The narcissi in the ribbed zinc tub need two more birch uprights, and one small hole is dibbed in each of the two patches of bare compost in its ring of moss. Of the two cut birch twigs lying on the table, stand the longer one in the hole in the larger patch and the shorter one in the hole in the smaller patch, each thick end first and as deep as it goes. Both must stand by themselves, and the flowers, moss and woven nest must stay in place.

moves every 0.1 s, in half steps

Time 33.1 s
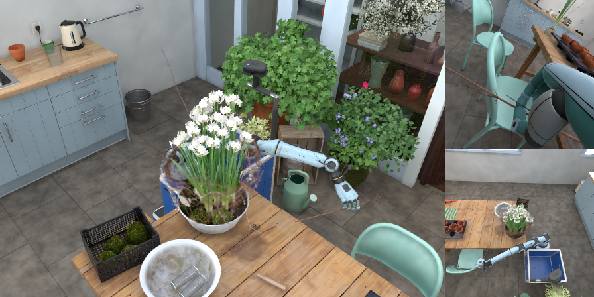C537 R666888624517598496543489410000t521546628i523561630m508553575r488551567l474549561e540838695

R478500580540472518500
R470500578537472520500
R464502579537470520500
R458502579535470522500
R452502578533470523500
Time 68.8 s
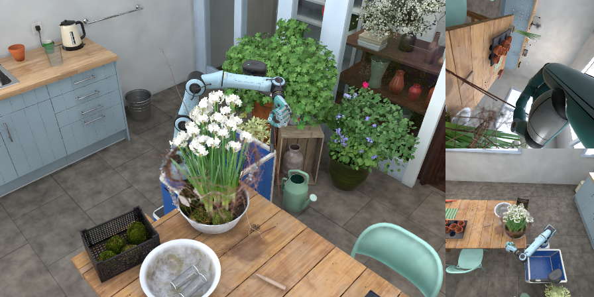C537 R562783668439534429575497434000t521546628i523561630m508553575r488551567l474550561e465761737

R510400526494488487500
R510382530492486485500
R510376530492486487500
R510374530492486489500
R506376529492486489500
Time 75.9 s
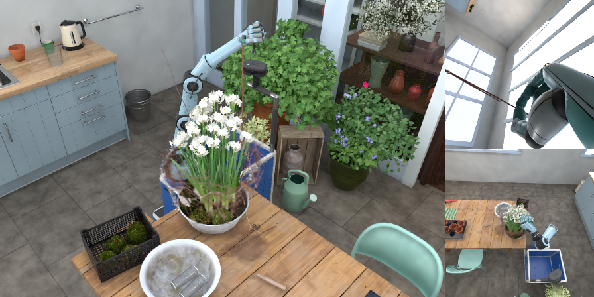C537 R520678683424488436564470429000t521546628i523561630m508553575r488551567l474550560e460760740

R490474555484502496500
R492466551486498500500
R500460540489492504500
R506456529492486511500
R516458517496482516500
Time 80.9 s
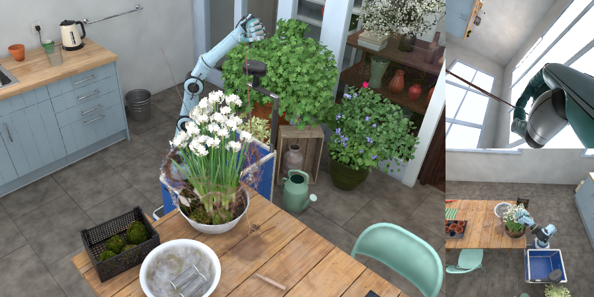C537 R522672668437494422576475440000t521546628i523561630m508553575r488551567l474550560e463761737

R492500501501504496500
R482502501501508494500
R467506501502512488500
R457508502500518484500
R453514501501522482500
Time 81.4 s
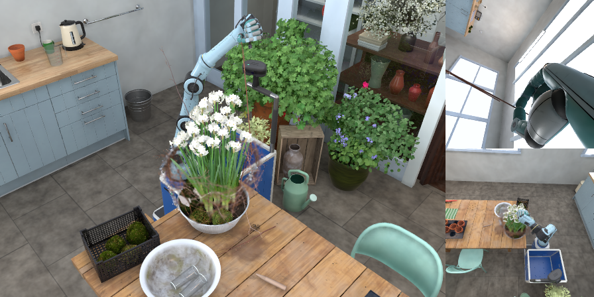C537 R518673669432499426571471436000t521546628i523561630m508553575r488551567l474550560e462760737

R457520502501526482500
R467530501500526484500
R484542500502526488500
R504550488503522494500
R520554477506516501500
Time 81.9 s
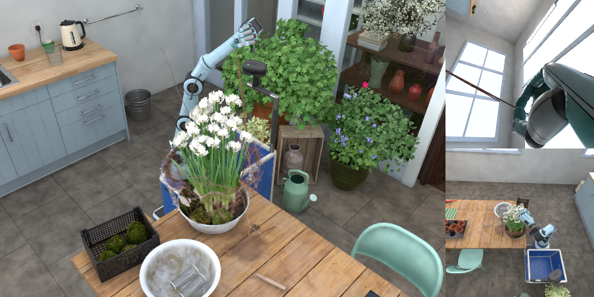C537 R511681669421507439555465424000t521546628i523561630m508553575r488551567l474550560e462760736

R530554462509508507500
R533548454511500510500
R536544449512496512500
R536544449512494512500
R536548449512496512500
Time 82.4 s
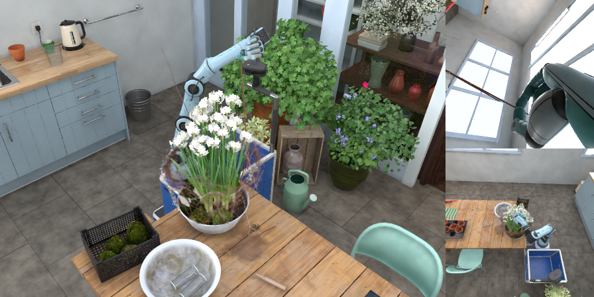C537 R518691660419505441556475421000t521546628i523561630m508553575r488551567l474550560e464761734

R533548452510496512500
R531550454511498510500
R529552458511498510500
R523546465
R516536474505500505500
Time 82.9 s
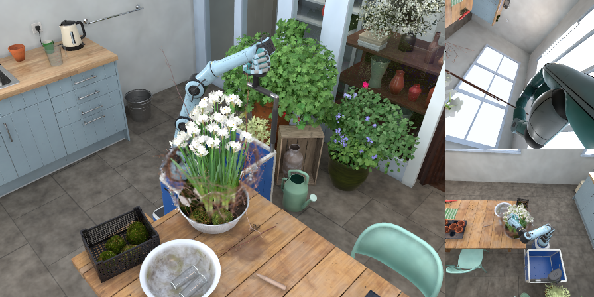C537 R525702650420503441558485420000t521546628i523561630m508553575r488551567l474550560e466762731

hold
R503508494
hold
hold
R506514503
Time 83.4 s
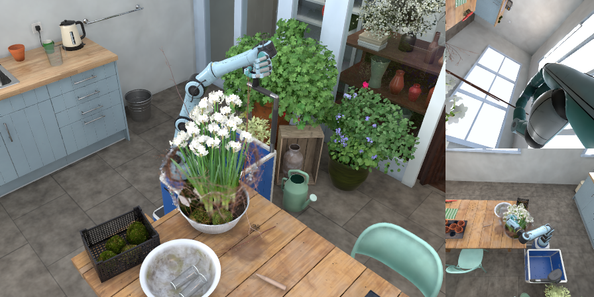C537 R526704648419503441558487420000t521546628i523561630m508553575r488551567l474550560e466762731

R512528502500502502500
R510548487502506500500
R504560470504510499500
R504570460507512497500
R506576460506510499500
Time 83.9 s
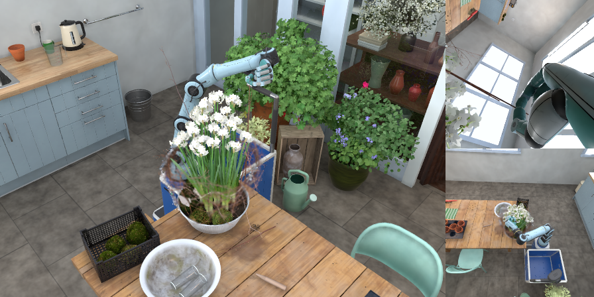C537 R527714645417504445555488417000t521546628i523561630m508553575r488551567l474550560e466762730

R510578461508508501500
R510576459508506503500
R508572459508506501500
R506564460508504501500
R505554466508502501500
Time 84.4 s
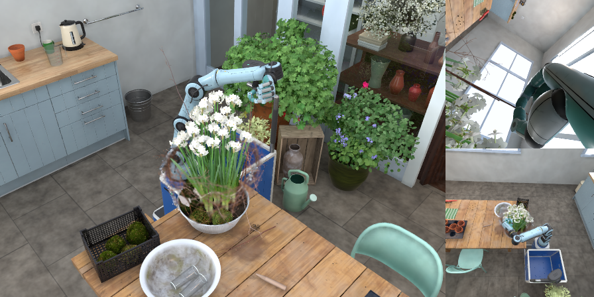C537 R529730636414506449550493414000t521546628i523561630m508553575r488551567l474550560e467762727

R502540472508502501500
R501528480
R500520486
R501510492502500500500
hold
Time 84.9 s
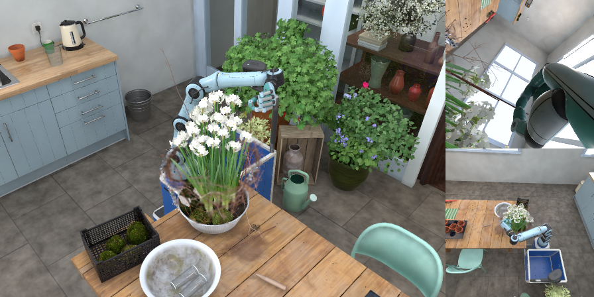C537 R529736632413507450550496413000t521546628i523561630m508553575r488551567l474550560e467763726

hold
hold
R498504500
R498508500
R498514500
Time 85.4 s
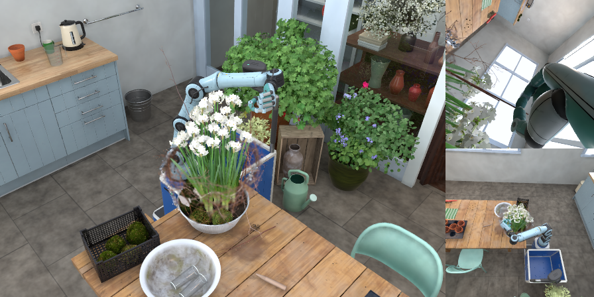C537 R529737632414507450550497413000t521546628i523561630m508553575r488551567l474550560e467763726

R498516500
R498516500
R500514500
R500510500
R500506500
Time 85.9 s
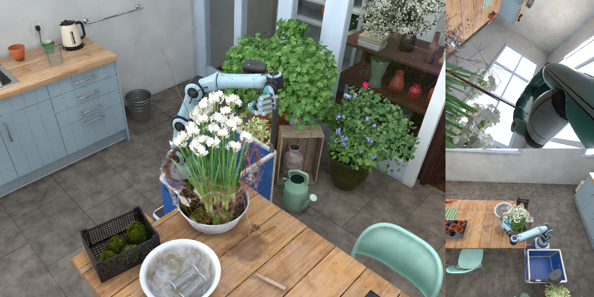C537 R529740632414507450550497413000t521546628i523561630m508553575r488551567l474550560e466763726

R500504500
hold
hold
hold
R505500495502498502500
R510498487504494503500
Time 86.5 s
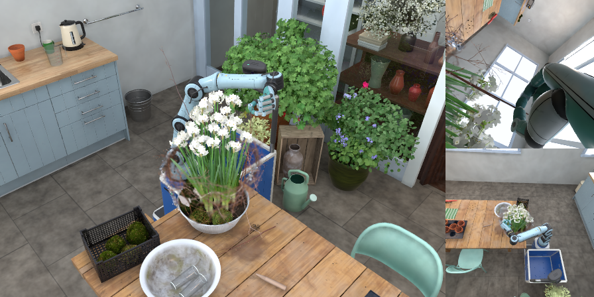C537 R529740631414507450550497414000t521546628i523561630m508553575r488551567l474550560e466763726

R516498476505490505500
R517498470507486505500
R518500464509486505500
R516500462509488505500
R514500460510490503500
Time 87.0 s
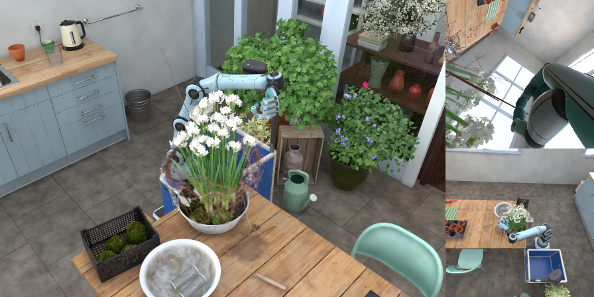C537 R533740624418507443557505418000t521546628i523561630m508553575r488551567l474550560e468763724

R509500457510492501500
R503500456510496501500
R498502457510498500500
R486500459509502497500
R477500464507504495500
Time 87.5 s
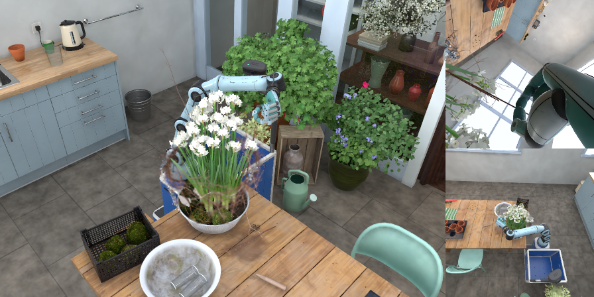C537 R533741615419511443558511419000t521546628i523561630m508553575r488551567l474550560e471765720

R468498469505508493500
R466500471503508492500
R465502477503512492500
R462504482503512492500
R469502491501512492500
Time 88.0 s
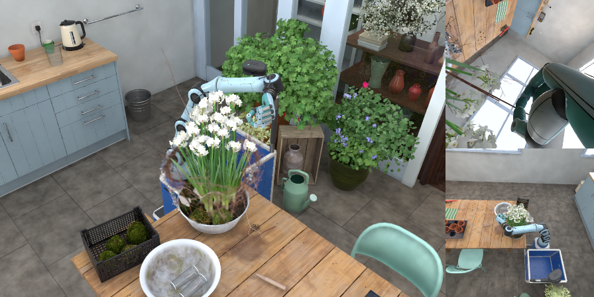C537 R525741610416517449553510416000t521546628i523561630m508553575r488551567l474550560e471765717

R474500498
hold
hold
R500502500500502500500
hold
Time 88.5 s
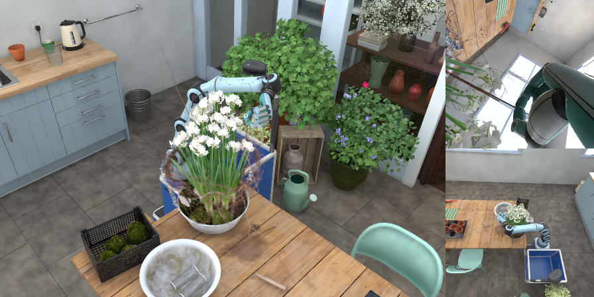C537 R523741610415519452550509414000t521546628i523561630m508553575r488551567l474550560e470765716

R500500500
hold
hold
R506500503500498502500
R513498508498494502500
R525498512497490504500
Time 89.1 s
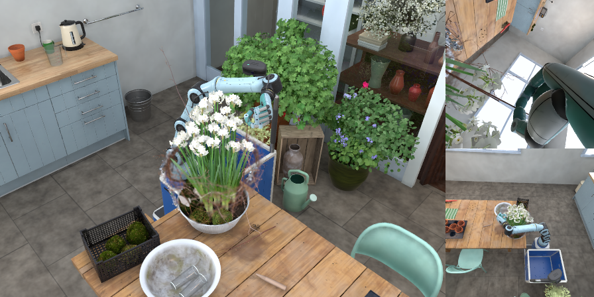C537 R523741610415518451551509414000t521546628i523561630m508553575r488551567l474550560e471765717

R530498515497486506500
R534498515499482508500
R534498515499480508500
R534498515499480508500
R535500511499482508500
